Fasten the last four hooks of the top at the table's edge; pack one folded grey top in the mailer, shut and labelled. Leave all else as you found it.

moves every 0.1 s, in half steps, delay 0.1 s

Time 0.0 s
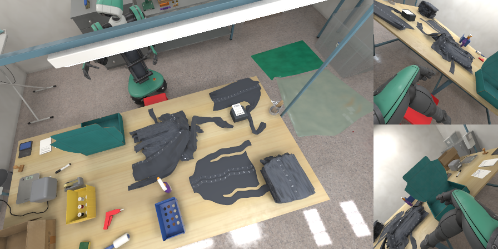C564 R272780521583525450448503415096t515488623i521606624m504606625r487607622l472604602e242835619 L386806575442546433420481556096t515512623i521394624m504394625r487393622l472396602e393833689

hold
B500502499
B502507497
B503515495
B505524492
B507532489
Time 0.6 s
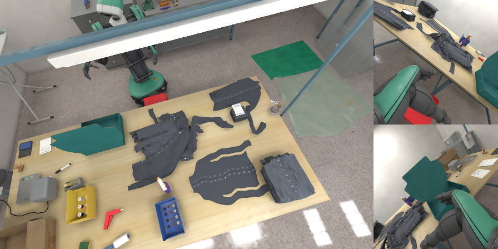C564 R272780521583525449447503415096t515488623i521606624m504606625r487607622l472604602e244835621 L386806575442546433420481557096t515512623i521394624m504394625r487393622l472396602e396833689

B509539486
B510546484
B511552482
R502498501 B513557480
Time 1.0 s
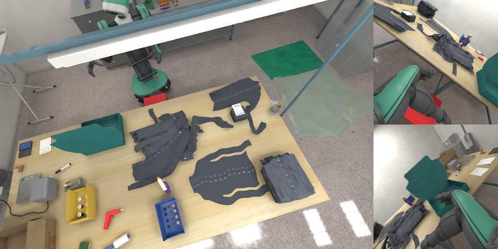C564 R282780529581525446444503417096t515488623i521606624m504606625r487607622l472604602e256835629 L398806578439546435422481560096t515512623i521394624m504394625r487393622l472396602e411833692

B514562478
B516567476
B516571475
B517574474
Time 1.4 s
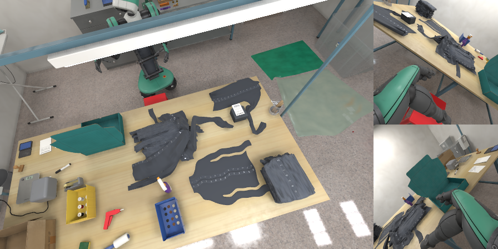C564 R297780539577525442439503421096t515488623i521606624m504606625r487607622l472604602e277835641 L415806582435546439426481564096t515512623i521394624m504394625r487393622l472396602e435833694

B517575474
B518576473
B518576473
B518576473
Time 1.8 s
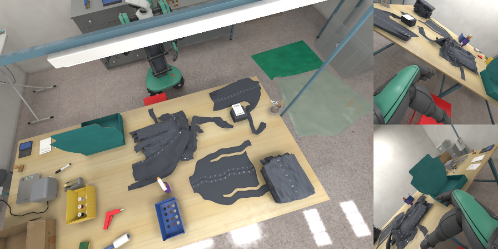C564 R316779551573525436434503425096t515488623i521606624m504606625r487607622l472604602e303835653 L438806585431546444431481570096t515512623i521394624m504394625r487393622l472396602e465833695

B517574474
B516572475
B515568476
B515564478
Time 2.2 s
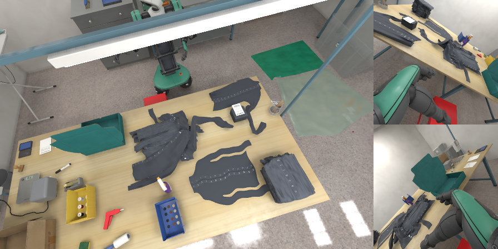C564 R334779560569525432429503430096t515488623i521606624m504606625r487607622l472604602e331835664 L457806586428546448435481574096t515512623i521394624m504394625r487393622l472396602e495833694

B513559479
B512554481
B510548483
B509541486
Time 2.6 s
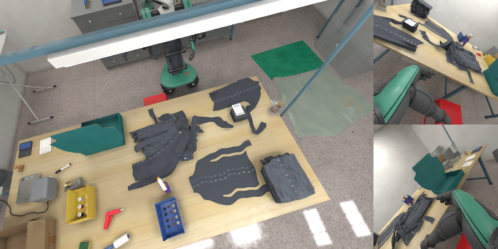C564 R353780568564525427424503435096t515488623i521606624m504606625r487607622l472604602e354835672 L478806585424546454441481578096t515512623i521394624m504394625r487393622l472396602e519833692

B507533488
B506526491
B504518494
B502510497
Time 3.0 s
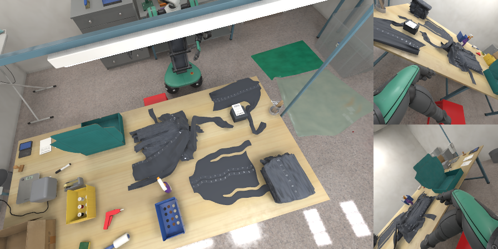C564 R363779572561525425422503438096t515488623i521606624m504606625r487607622l472604602e367835675 L489806585423546456443481580096t515512623i521394624m504394625r487393622l472396602e534833690

B502504499
B504502500
B509503500
B515506499
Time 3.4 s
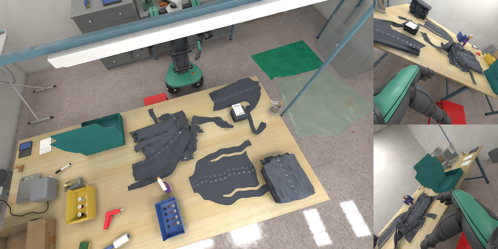C564 R365779572561525425422503438096t515488623i521606624m504606625r487607622l472604602e370835675 L490806585422546457444481581096t515512623i521394624m504394625r487393622l472396602e537833689

B520509499
B525511499
B529512500
B533514500
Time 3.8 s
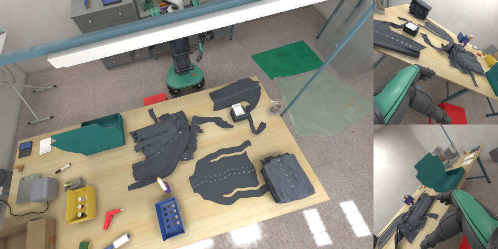C564 R370780566561525424422503438096t515488623i521606624m504606625r487607622l472604602e375835669 L495806578422546457444481581096t515512623i521394624m504394625r487393622l472396602e541833682

B536515500
B540517499
B543518499
B546519499
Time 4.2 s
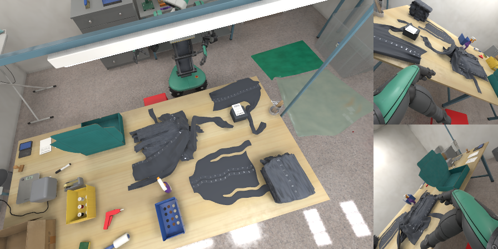C564 R379780554561525424422503438096t515488623i521606624m504606625r487607622l472604602e384835657 L504806566422546457444481581096t515512623i521394624m504394625r487393622l472396602e550833670

B547520499
B549520499
B550521499
B551521500
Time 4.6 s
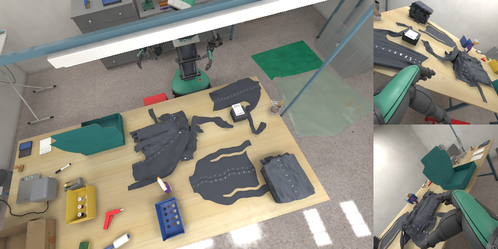C564 R390780538560525424421503438096t515488623i521606624m504606625r487607622l472604602e396835641 L516806549422546457444481581096t515512623i521394624m504394625r487393622l472396602e562833654

B550521499
B549521499
B548520499
B547520500
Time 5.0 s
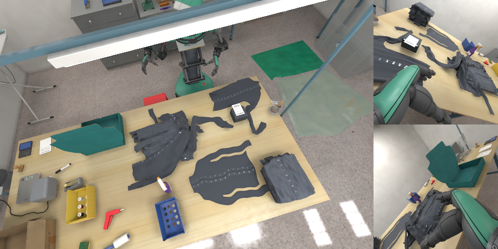C564 R402780522560525424421503438096t515488623i521606624m504606625r487607622l472604602e409835624 L527806533422546457444481581096t515512623i521394624m504394625r487393622l472396602e575833636

B544518499
B541518499
B538516499
B535515500
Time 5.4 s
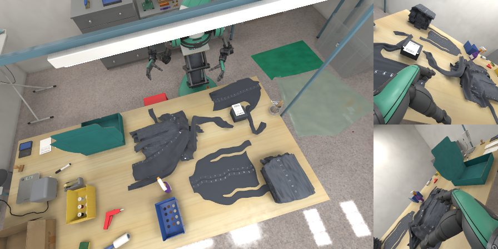C564 R414780505560525424421503439096t515488623i521606624m504606625r487607622l472604602e420835608 L540806516422546458445481581096t515512623i521394624m504394625r487393622l472396602e587833620

B531512500
B526511500
B521509499
B516507499
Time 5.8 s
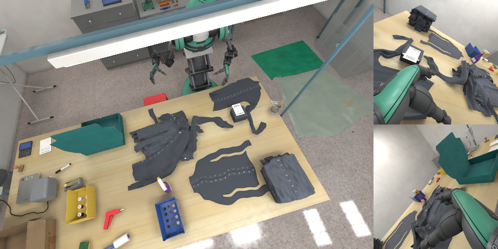C564 R423780493560525424421503439096t515488623i521606624m504606625r487607622l472604602e428835597 L548806504422546458445481581096t515512623i521394624m504394625r487393622l472396602e595833609

B512505500
hold
hold
hold
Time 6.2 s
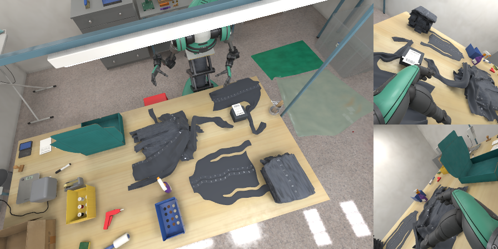C564 R426780489560525424421503439096t515488623i521606624m504606625r487607622l472604602e431835592 L551806500422546458445481581096t515512623i521394624m504394625r487393622l472396602e598833604

hold
hold
hold
hold
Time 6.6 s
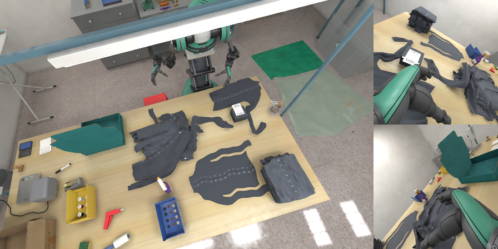C564 R425779490560525424421503439096t515488623i521606624m504606625r487607622l472604602e431835593 L551806501422546457445481581096t515512623i521394624m504394625r487393622l472396602e598833604

Lt517491502i501493497m500497500
Lt548461497i502480490m500484497r499493498l499498499
Lt559431479i504471482m500471491r498479491l496494496
Lt538412459i505469476m500463482r497474486l492488490
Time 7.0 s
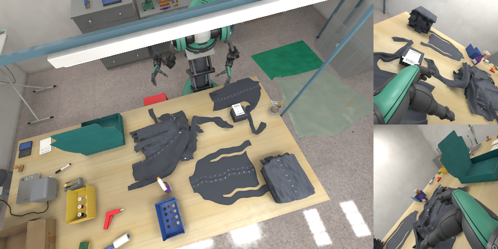C564 R425780490560525424421503439096t515488623i521606624m504606625r487607622l472604602e431835593 L551806500422546457445481581096t525508625i522391623m504392625r487393622l472396602e598833604

Lt499421455m500470481r496473481l491486488
Lt481451471m501485488l492487487
Lt483479488i500497496m501495494r499494495l496494493
Lt491496500i497509509m500504503r500502502
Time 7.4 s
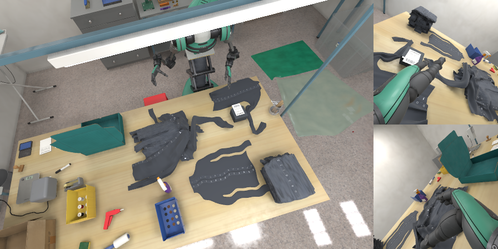C564 R425780490560525424421503439096t515488623i521606624m504606625r487607622l472604602e431835593 L551806500422546457445481581036t568405579i526359600m504349605r483360602l463381591e598833604

Lt494511508i491539525m499539520r501522514l499504503
Lt488526512i491570526m500589508r504572513l504539515
Lt478539507i495578513m502596471r506594478l513572497
Lt469544497i499551502m502563451r506572451l516571466
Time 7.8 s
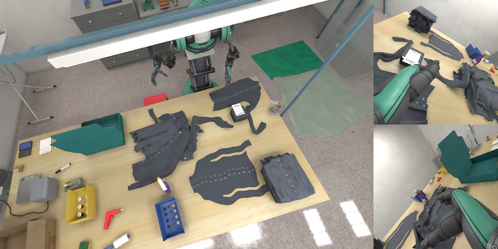C564 R425780490560525424421503439096t515488623i521606624m504606625r487607622l472604602e431835593 L551806500422546457445481581001t554410586i518396625m504393625r484388618l462391599e598833604

Lt476532495i500522497m502521462r503529455l505540457
Lt487516495
Lt495504496i500502499m500501496r500501494l503499490
Lt498502498i500503499r500500496l501499496
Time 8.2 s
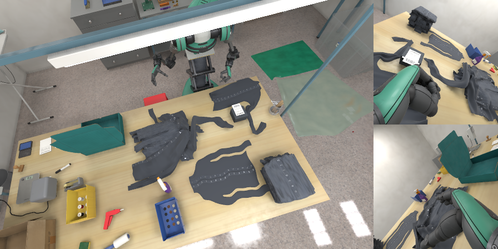C564 R425780490560525424421503439096t515488623i521606624m504606625r487607622l472604602e431835593 L551806500422546457445481581000t524453584i516446626m506456576r490460570l477462564e598833604

Ri499500500m500493500r500499500 Lt497502498i501505499
Ri497500500m500467494r500480501l501492504 Lt498502499
Ri495500500m501445473r501448487l503463506
Ri495500500m502449457r502437457l507439486
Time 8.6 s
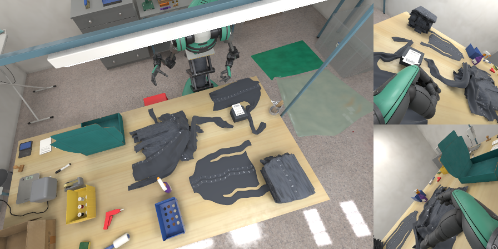C564 R425780490560525424421503439096t515488623i520606624m504594625r487601622l472603603e431835593 L551806500422546457445481581000t521455581i517451625m506457575r490460566l478461560e598833604

Rm502472461r502458447l506447460
Rm501491478r502486461l505473456
Rm500497492r501499487l501496474
Rm500500494r500500498l500500491
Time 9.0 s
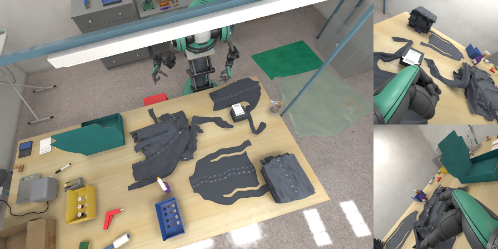C564 R425780490560525424421503439072t515488623i515605624m506544580r490540571l479538572e431835593 L551806500422546457445481581000t521456580i518453624m506457575r490460566l478461560e598833604

R500500500r500500498 L500500500
R500510500r500501497l500500498e510514489 L500512500e485518499
R500530498r500500498l500500498e522536480 L500530500e470542497
R501546496502500500500r500500498e526554473 L500548498502500500500e461564493
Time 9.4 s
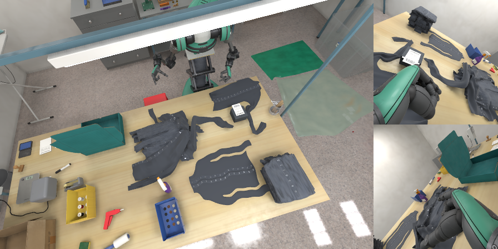C564 R425780490560525424421503439072t515488623i515605624m506544574r490540568l479538563e432835592 L551807500422546457445481581000t521456580i518453624m506457575r490460566l478461560e597834604

R501548496r500500499l500500498e522558472 L501548498e463568491
R500536500e516552471 L501536498e466562488
R499518504498500500500e513536476 L499516502498500500500e469542489
R499500506e508514484 L499498502e478520493
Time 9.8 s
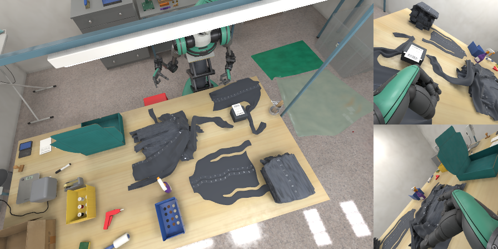C564 R426790489560526424421504439072t515488623i515605624m506544574r490540566l478539560e437846587 L551816500422546458445480581000t521456580i518453624m506457575r490460566l478461560e590846603

Le487502499
hold
hold
R500502498
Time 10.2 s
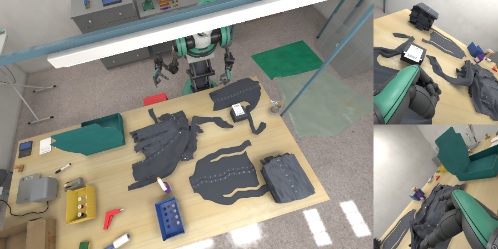C564 R425789490560525424421503439072t515488623i515605624m506544574r490540566l478539560e438848585 L551816500422546457445481581000t521456580i518453624m506457575r490460566l478461560e587848602

Ri500498501
R511506493499498504500t500506502i500488502 L500504498500504498500
R518508491500496508500t500511501i500483501 L503508495499510496500
Rt500511501 L505510495499512496500
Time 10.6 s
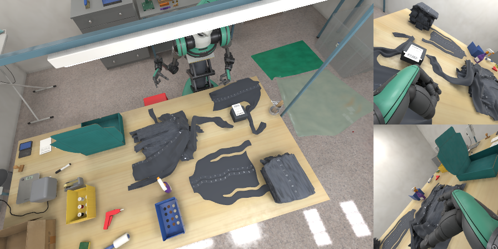C564 R425790489560525424421503439071t515488623i515604624m506544574r490540566l478539560e438848585 L551816500422546458445481581000t521456580i518453624m506457575r490460566l478461560e587848602

R504502499500498502500t500511500i500490500
Rt500511500i500489500 L500500500
Rt500512500i500487500
R500500500t500511500i500488500
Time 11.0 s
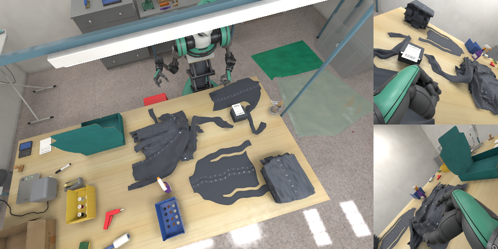C564 R428791488561527425422500437045t515504625i515584625m506544574r490540566l478539560e438848586 L551818500420547462450482585000t521456580i518453624m506457575r490460566l478461560e589848602

Rt500510500i500495500
Rt500510500i500495500
Rt500509500i500496500
Rt500502499i500493499l500500499
